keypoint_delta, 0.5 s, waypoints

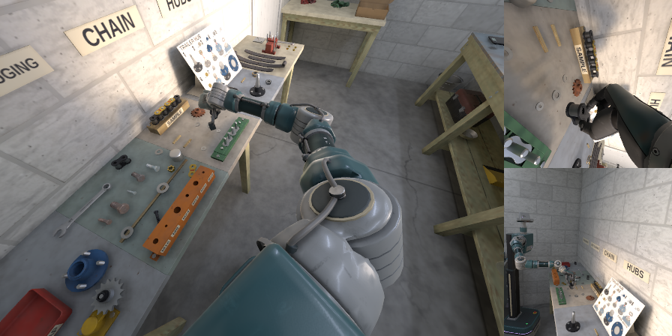R -177 508 661, 20 76 62, -95 0 30, 8, tips 16 31 124, 16 64 125, 7 44 63, -10 42 56, -22 42 51. Base. Camera 637, 0 84 55, 100 0 0

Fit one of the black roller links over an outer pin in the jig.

R499499499491500503507500498t503519494i502482494m500501500r499501499l501499501 B486499438
